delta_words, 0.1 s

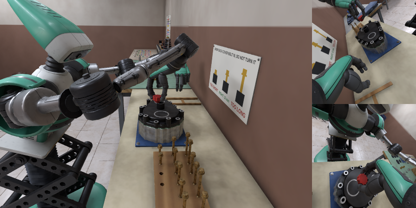R 9 252 686, 0 100 0, -77 0 64, 29, tips 16 24 124, 23 69 126, 6 68 125, -10 43 56, -22 41 51. L 125 310 993, -1 100 2, -3 -2 100, 30, tips 15 -24 124, 24 -69 125, 6 -69 125, -10 -40 66, -21 -39 60. Base. Camera 429, 0 38 92, 100 -1 0

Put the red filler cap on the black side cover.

R right 12 down 1 away 37 ccw 9 close 15t500511497i499494499m500495498r500499500l501499501 L down 1 open 1t500500500i500500500m500500500r500500500l501500500 B500500500
